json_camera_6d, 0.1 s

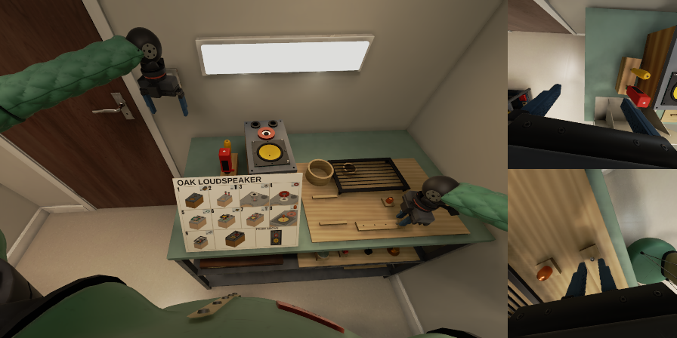R 569 195 771, 0 63 77, -14 77 -63, 22. L -303 -208 717, 0 63 78, 99 10 -8, 110. Base. Camera 781, 0 -63 -78
{"right": {"position": [0.569, 0.195, 0.771], "rotation": [0.990, 0.107, -0.089, -0.139, 0.767, -0.626], "gripper": 0.022}, "left": {"position": [-0.303, -0.208, 0.717], "rotation": [0.130, -0.768, 0.626, 0.991, 0.100, -0.083], "gripper": 0.110}, "base": [0.000, 0.000, 0.000]}

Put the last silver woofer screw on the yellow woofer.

{"right": {"position": [0.568, 0.199, 0.776], "rotation": [0.989, 0.114, -0.094, -0.148, 0.765, -0.626], "gripper": 0.022}, "left": {"position": [-0.303, -0.208, 0.717], "rotation": [0.130, -0.769, 0.626, 0.991, 0.100, -0.084], "gripper": 0.110}, "base": [0.000, 0.000, 0.000]}
